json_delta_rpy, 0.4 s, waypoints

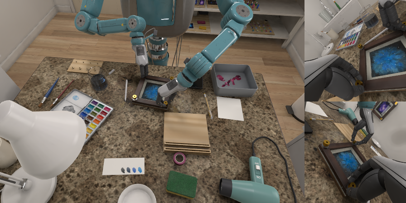R 433 -24 48, 0 1 -100, 97 24 0, 9, tips 15 34 124, 24 57 125, 6 58 125. L 601 99 48, -1 0 -100, -40 92 1, 9, tips 16 -35 124, 25 -59 126, 6 -59 125. Base. Camera 1072 98 672, -60 -8 -80, -12 99 0

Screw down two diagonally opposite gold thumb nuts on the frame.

{"right": {"rotation": {"roll": -0.5, "pitch": -0.1, "yaw": -23.3}, "grip": 0.00, "thumb": {"thumb_x": 1.7, "thumb_y": 12.1, "thumb_z": -3.7}, "index": {"index_x": -1.2, "index_y": -5.0, "index_z": -1.8}, "middle": {"middle_x": -0.3, "middle_y": -7.7, "middle_z": -3.1}}, "left": {"rotation": {"roll": -0.3, "pitch": -0.4, "yaw": -23.3}, "grip": 0.00, "thumb": {"thumb_x": 0.3, "thumb_y": -12.4, "thumb_z": -4.1}, "index": {"index_x": -1.7, "index_y": 6.9, "index_z": -2.3}, "middle": {"middle_x": -0.3, "middle_y": 6.3, "middle_z": -2.9}}, "base": {"forward": 0.2, "left": -0.2, "turn_left": 0.0}}
